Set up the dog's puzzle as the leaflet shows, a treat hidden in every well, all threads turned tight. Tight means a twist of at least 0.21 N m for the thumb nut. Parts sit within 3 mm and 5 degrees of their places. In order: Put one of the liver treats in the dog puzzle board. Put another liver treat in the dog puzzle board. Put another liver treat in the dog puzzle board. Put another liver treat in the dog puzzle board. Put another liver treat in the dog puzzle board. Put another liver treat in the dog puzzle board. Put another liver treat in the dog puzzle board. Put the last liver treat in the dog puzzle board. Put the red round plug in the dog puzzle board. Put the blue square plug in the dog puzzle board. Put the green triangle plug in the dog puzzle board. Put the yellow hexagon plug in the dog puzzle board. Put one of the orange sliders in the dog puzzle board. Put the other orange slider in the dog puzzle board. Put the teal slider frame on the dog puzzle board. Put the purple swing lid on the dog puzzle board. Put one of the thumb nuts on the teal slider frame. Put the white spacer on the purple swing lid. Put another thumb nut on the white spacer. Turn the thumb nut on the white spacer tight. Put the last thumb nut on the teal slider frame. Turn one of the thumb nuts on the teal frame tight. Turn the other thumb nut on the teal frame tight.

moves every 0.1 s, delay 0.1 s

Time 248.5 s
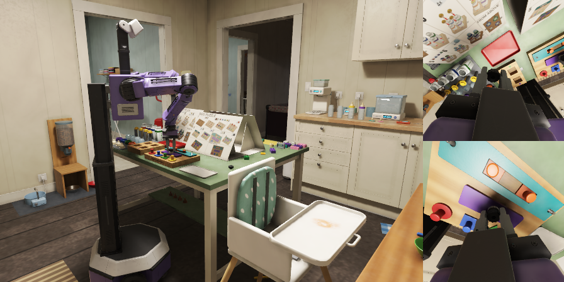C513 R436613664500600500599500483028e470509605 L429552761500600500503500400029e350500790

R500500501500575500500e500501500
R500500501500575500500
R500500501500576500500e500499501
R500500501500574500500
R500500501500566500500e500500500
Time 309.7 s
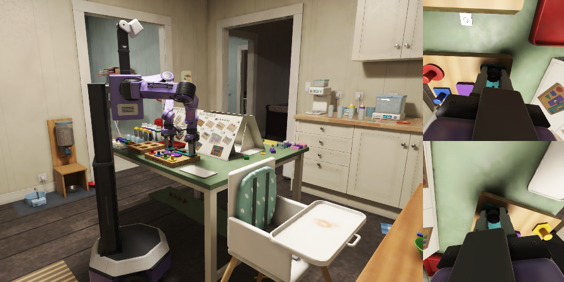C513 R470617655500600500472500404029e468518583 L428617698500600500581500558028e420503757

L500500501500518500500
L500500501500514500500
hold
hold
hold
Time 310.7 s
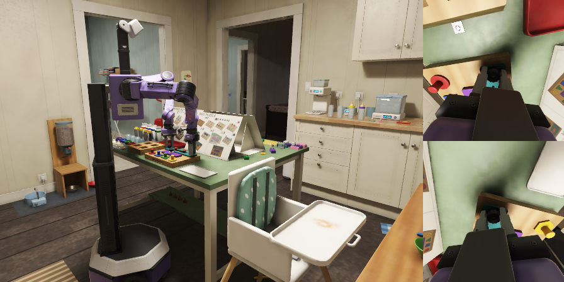C513 R470617655500600500464500407028e468518584 L428617698500600500591500540028e420503757

R500500500500515500500
R500500500500509500504
hold
hold
hold
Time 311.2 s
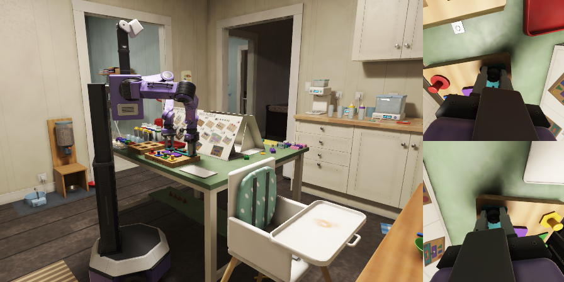C513 R470617655500600500450500414028e468518584 L428617698500600500592500540028e420503757

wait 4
R499500501
hold
hold
R499500501500505500500
R499500501500511500500
R499500501500515500500
R499500501500516500500
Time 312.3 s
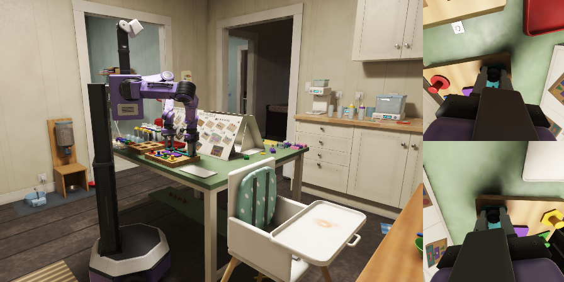C513 R469617655501600500444500417028e468518584 L428617698500600500592500540028e420503757

R500500501500512500500
hold
hold
hold
hold
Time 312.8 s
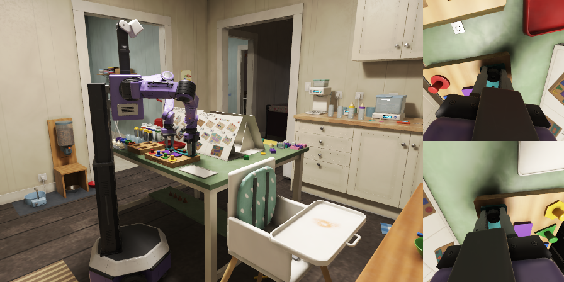C513 R469617655500600500435500424029e468517585 L428617698500600500592500540028e420503757

R500500500500505500500
R500500500500509500500e499503497
R500500500500509500500 Le500502500
hold
hold
hold
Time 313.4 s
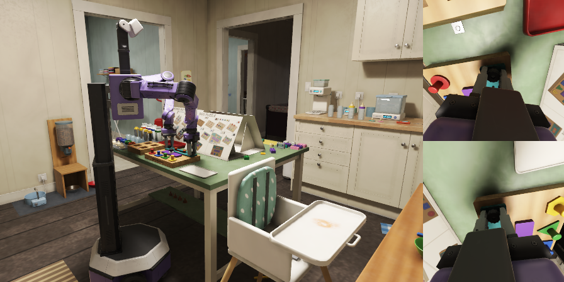C513 R469617655500600500429500429029e468518584 L428617698500600500592500540028e420503757

hold
R500500501500501500510
R500500501500501500509
hold
hold
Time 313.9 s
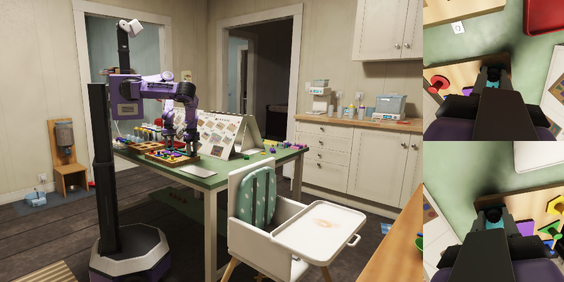C513 R469617655500600500429500430038e468518584 L428617698500600500592500540028e420503757

R500499500500498500500
R500499500500486500500
R500500500500471500500
R500500500500456500500
R500500500500445500500e499504497
R500500500500440500500
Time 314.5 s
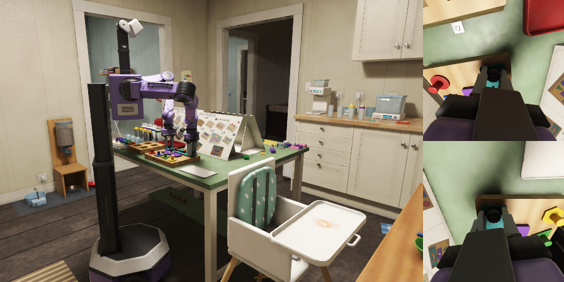C513 R469617655500600500449500414038e468518584 L428617698500600500592500540028e420503757

R500500500500439500500
R500500500500445500500e499505498
R500500500499454500500
R500500500499470500500
R500500501500484500486
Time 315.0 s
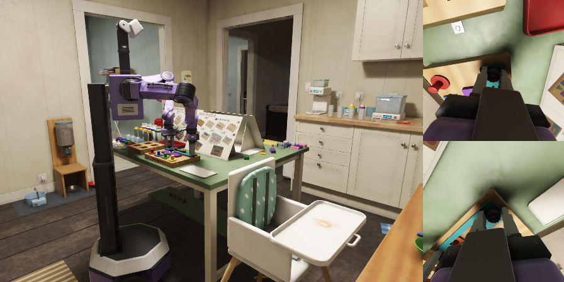C513 R469617655500600500526500403038e468520583 L428617698500600500592500540028e420503757

hold
hold
R500500500500500500492
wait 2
R500500500500505500500
R500500500500510500500
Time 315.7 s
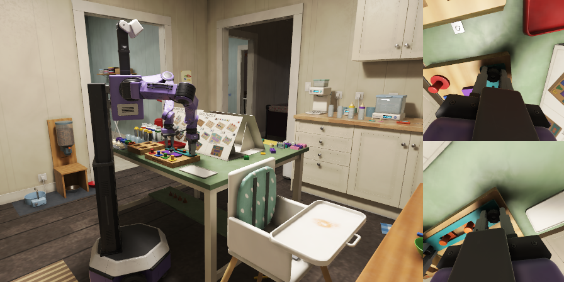C513 R469617655500600500539500408028e468520583 L428617698500600500592500540028e420503757

R500500500500510500500
hold
hold
hold
hold
R500500501500502500510 L500500501500500500511
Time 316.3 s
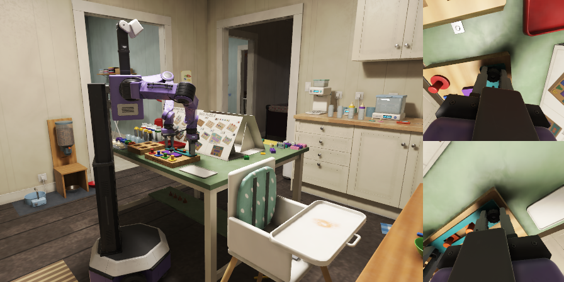C513 R469617655500600500532500405029e468519583 L428617698500600500592500540028e420503757

hold
hold
R500500500
R500500499500500500500
hold
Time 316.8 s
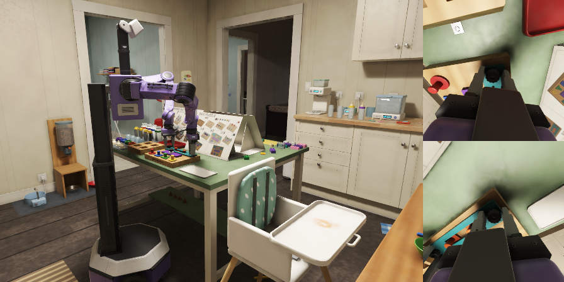C513 R469617655500600500530500405039e468519583 L428617698500600500592500540039e420503757

hold
hold
R500492501 L500493500
R500483501e499493496 L500484500
R502468501 L502472503500499500500
R505455501 L503462508501496500500e483472513
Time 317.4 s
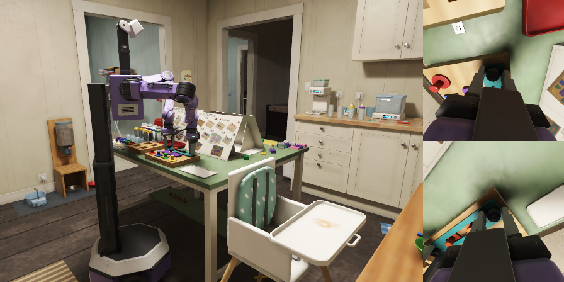C513 R469615655500600500530500405039e468518582 L428615698500600500592500540039e419502757

R510441502 L507453517501488500500
R515432503e494468490 L511447526500478500500
R517432505e494469493 L514445533500471500500
R516439504e494474494 L514446535500468500500
R513454503e496480498 L513451533500470500500
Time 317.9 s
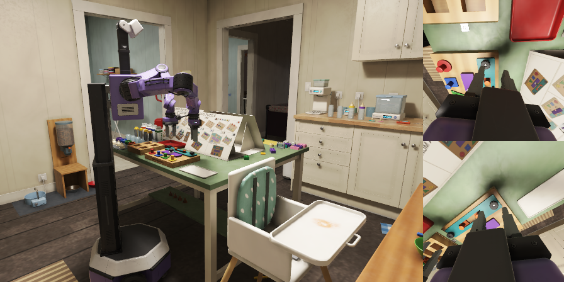C513 R474592656501600501530500405039e466507578 L432596705500600500582500558039e408488765

R509468502e497486499 L512458528500475500500
R505483501 L509469521500483501500
L507479515
R501498500499500500500 L504488509501496501500
hold
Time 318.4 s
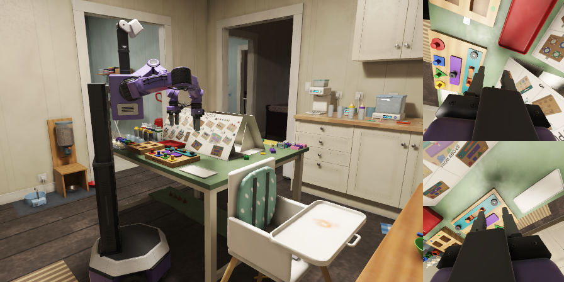C513 R477579657500600500530500405039e464501577 L436580716500600500560500580039e393480772

hold
hold
hold
hold
hold
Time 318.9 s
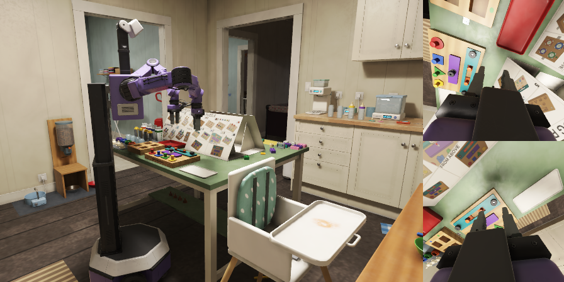C513 R477579657500600500530499405039e465501578 L436579717500600500559500581039e392479772

hold
hold
hold
hold
hold
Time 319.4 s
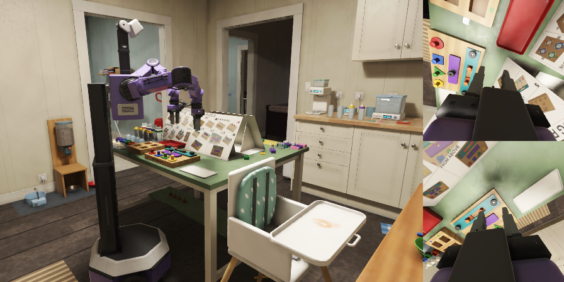C513 R477579657500600500530499405039e465501578 L437579717500600500559500581039e392479772

done
